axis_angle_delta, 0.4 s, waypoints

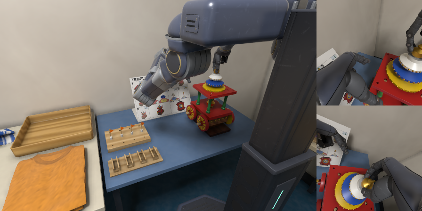R 412 -171 324, 0 0 -100, 87 -49 0, 23, tips 16 26 124, 24 64 125, 6 65 125, -10 43 56, -22 42 51. L 508 -81 256, -44 -46 -77, -67 74 -6, 96, tips 15 12 123, 24 -101 126, 6 -106 125, -10 -40 66, -22 -39 60. Base. Camera -343 458 625, 82 -30 -49, -35 -94 -2

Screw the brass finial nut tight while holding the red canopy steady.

right position: 0.0 0.0 0.0; gripper: 0.8; thumb: 0.1 1.7 -0.5; index: -0.1 -0.6 -0.2; middle: 0.0 -1.0 -0.4; ring: 0.0 0.0 0.0; little: 0.1 -0.1 0.1
left position: -4.8 -4.6 -2.1; rotation: -0.99 -0.01 0.14 0.6; thumb: 0.0 0.0 0.0; index: 0.0 -0.4 -0.2; middle: 0.0 0.0 0.0; ring: 0.0 0.0 0.0; little: 0.0 0.1 0.0
base: 0.0 0.0 0.0
